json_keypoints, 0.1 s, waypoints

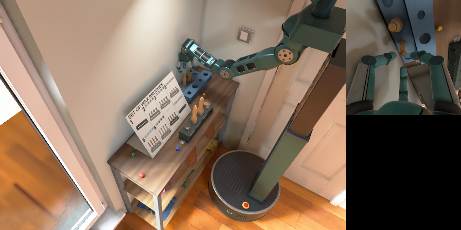R 631 -83 161, 0 0 -100, -63 78 0, 37, tips 0 -27 152, 23 13 152, -23 14 152. Base. Camera 18 1042 1233, 34 -54 -77, -84 -54 1
{"arm": {"points": [631.0, -83.0, 281.5, 648.6, -105.2, 161.4, 612.6, -60.6, 161.5], "thumb": [0.0, -27.1, 152.4], "index": [23.2, 13.4, 152.1], "middle": [-23.4, 13.5, 152.0]}, "base": [0.0, 0.0, 0.000]}

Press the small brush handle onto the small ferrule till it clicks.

{"arm": {"points": [629.5, -82.3, 280.8, 648.2, -104.5, 160.8, 611.8, -59.8, 160.8], "thumb": [0.0, -27.1, 151.6], "index": [23.4, 13.5, 152.1], "middle": [-23.6, 13.6, 152.1]}, "base": [0.0, 0.0, -0.001]}
